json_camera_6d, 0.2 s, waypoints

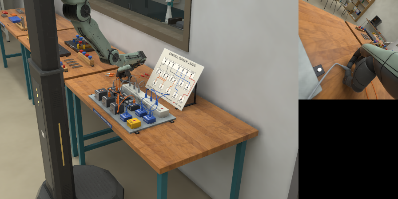R -187 -129 2704, -4 83 55, -88 -29 38, 0, tips 22 42 129, 25 67 131, 8 54 75, -14 52 67. Base. Camera 1078, 1 -90 -44
{"arm": {"position": [-0.187, -0.129, 2.704], "rotation": [-0.478, 0.473, -0.740, -0.877, -0.292, 0.380], "gripper": 0.000, "thumb": [0.022, 0.042, 0.129], "index": [0.025, 0.067, 0.131], "middle": [0.008, 0.054, 0.075], "ring": [-0.014, 0.052, 0.067]}, "base": [0.000, 0.000, 0.000]}

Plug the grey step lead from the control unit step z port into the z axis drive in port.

{"arm": {"position": [-0.187, -0.129, 2.704], "rotation": [-0.476, 0.476, -0.740, -0.879, -0.291, 0.378], "gripper": 0.000, "thumb": [0.022, 0.040, 0.128], "index": [0.025, 0.068, 0.131], "middle": [0.008, 0.054, 0.075], "ring": [-0.014, 0.052, 0.068]}, "base": [0.001, 0.000, 0.000]}
